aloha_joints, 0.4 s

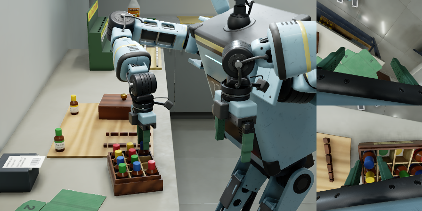R joints 123 21 -115 118 92 -67 91, 373 -64 86, 1 0 -100, -4 100 0, 38. L joints 30 126 -3 127 124 -76 29, 314 399 283, 0 0 -100, 0 100 0, 110. Torso joints 463. Base. Camera 818 1233 761, -33 -87 -37, -93 36 0
[0.526, 2.200, -0.059, 2.225, 2.167, -1.329, 0.500, 1.00, 2.147, 0.370, -2.007, 2.054, 1.610, -1.167, 1.591, 0.34, 0.463, 0.000, 0.000, 0.000]

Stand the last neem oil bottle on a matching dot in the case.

[0.514, 2.200, -0.054, 2.224, 2.164, -1.324, 0.503, 1.00, 2.207, 0.439, -1.966, 2.025, 1.707, -1.223, 1.472, 0.40, 0.464, 0.000, 0.000, 0.000]
